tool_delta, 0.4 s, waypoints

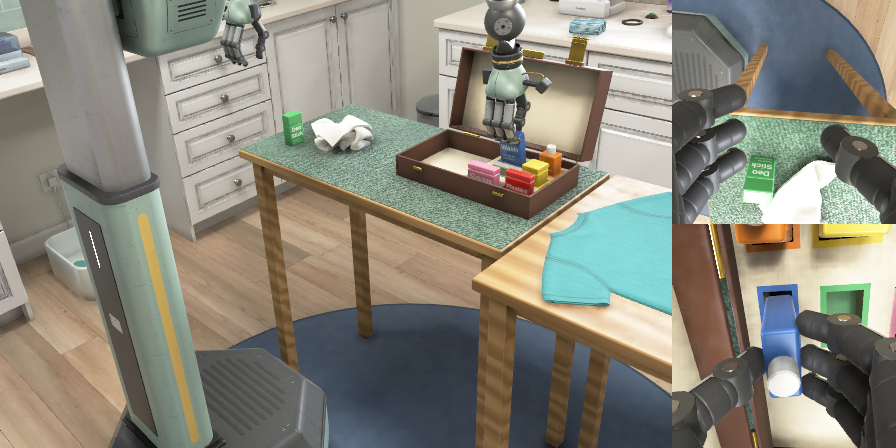R 323 557 1340, 11 99 4, -72 11 -69, 18, tips 0 -19 145, 23 16 147, 0 16 147, -23 16 147. L -260 471 1762, -1 100 -1, 72 1 70, 47, tips 0 33 145, 23 -31 147, 0 -32 147, -23 -31 147. Base. Camera 1462, -4 49 87, 100 8 0

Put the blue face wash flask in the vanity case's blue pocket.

R501499508493498499485t500511496i500494498m500496498r500493498 L501500500500500502501t500500500i500500500m500499500r500500500 B500500500
